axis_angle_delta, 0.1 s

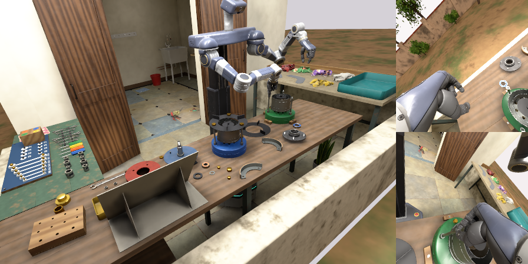R 245 200 203, -1 0 -100, -72 70 0, 0, tips 15 36 124, 16 52 126, 7 43 70, -10 40 62, -21 40 56. L 369 411 423, 0 0 -100, -100 9 0, 16, tips 15 -25 124, 15 -68 126, 6 -44 75, -10 -40 66, -22 -39 60. Base. Camera 1327 -1064 782, -77 44 -47, 54 84 -9

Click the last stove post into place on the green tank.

right position: 0.0 0.0 -0.1; thumb: 0.0 0.7 -0.2; index: 0.1 -0.7 -0.2; middle: 0.0 0.0 -0.2; ring: 0.0 0.0 -0.3; little: 0.0 -0.1 -0.1
left position: 0.0 0.0 0.0; gripper: 1.6; thumb: 0.0 0.0 0.0; index: 0.0 0.0 0.0; middle: 0.0 0.0 0.0; ring: 0.0 0.0 0.0; little: 0.0 0.0 0.0
base: 0.0 0.0 0.0
